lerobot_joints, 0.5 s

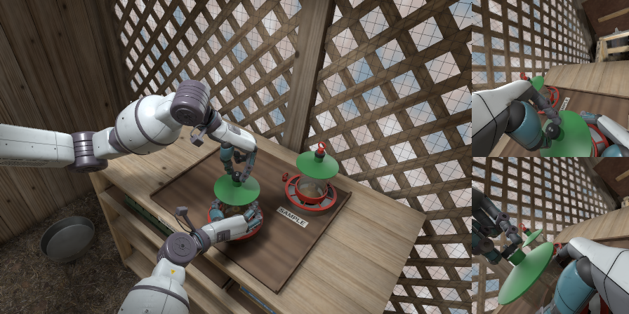R joints 50 16 -70 92 -21 -40 147, 717 239 103, 35 88 -31, 93 -37 0, 91, tips 22 4 153, 29 118 157, 7 114 155. L joints 48 33 -22 108 32 -95 26, 723 251 229, -1 1 -100, -100 3 1, 1, tips 5 -41 153, 40 -69 156, 9 -56 87. Torso joints 554. Base. Camera 554 -372 823, 19 74 -64, 97 -24 2
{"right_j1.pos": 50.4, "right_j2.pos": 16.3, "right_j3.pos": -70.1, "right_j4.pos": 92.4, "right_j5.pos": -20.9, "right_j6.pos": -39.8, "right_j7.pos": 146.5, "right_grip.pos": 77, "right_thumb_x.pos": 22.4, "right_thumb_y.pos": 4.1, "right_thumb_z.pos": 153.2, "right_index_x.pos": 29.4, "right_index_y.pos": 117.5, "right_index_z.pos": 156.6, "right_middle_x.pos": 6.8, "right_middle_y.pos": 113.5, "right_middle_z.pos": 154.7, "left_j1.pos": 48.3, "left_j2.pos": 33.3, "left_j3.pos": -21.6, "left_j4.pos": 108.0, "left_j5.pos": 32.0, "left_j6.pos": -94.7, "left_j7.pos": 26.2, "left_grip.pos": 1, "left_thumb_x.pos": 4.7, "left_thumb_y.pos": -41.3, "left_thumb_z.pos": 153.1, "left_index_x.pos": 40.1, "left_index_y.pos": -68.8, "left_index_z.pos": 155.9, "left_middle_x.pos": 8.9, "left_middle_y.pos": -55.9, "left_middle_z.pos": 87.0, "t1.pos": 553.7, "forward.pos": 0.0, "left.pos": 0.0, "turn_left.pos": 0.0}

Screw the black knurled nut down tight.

{"right_j1.pos": 50.5, "right_j2.pos": 16.2, "right_j3.pos": -70.1, "right_j4.pos": 92.2, "right_j5.pos": -20.9, "right_j6.pos": -39.7, "right_j7.pos": 146.5, "right_grip.pos": 64, "right_thumb_x.pos": 18.9, "right_thumb_y.pos": 13.9, "right_thumb_z.pos": 153.3, "right_index_x.pos": 29.4, "right_index_y.pos": 117.6, "right_index_z.pos": 156.5, "right_middle_x.pos": 6.5, "right_middle_y.pos": 105.3, "right_middle_z.pos": 154.5, "left_j1.pos": 48.2, "left_j2.pos": 33.3, "left_j3.pos": -21.5, "left_j4.pos": 107.9, "left_j5.pos": 32.0, "left_j6.pos": -94.4, "left_j7.pos": 26.0, "left_grip.pos": 17, "left_thumb_x.pos": 19.6, "left_thumb_y.pos": -27.5, "left_thumb_z.pos": 153.2, "left_index_x.pos": 26.0, "left_index_y.pos": -81.7, "left_index_z.pos": 155.8, "left_middle_x.pos": 8.9, "left_middle_y.pos": -55.9, "left_middle_z.pos": 87.1, "t1.pos": 553.4, "forward.pos": 0.0, "left.pos": 0.0, "turn_left.pos": 0.0}
